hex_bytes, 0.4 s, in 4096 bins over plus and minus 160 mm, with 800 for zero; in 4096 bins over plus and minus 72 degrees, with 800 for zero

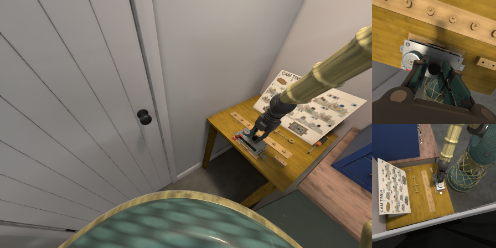R 379 529 419, -3 100 6, 53 7 -85, 32. Camera 1413, 0 72 70, 100 0 0

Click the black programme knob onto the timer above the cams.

7FF80378F800800800B7B
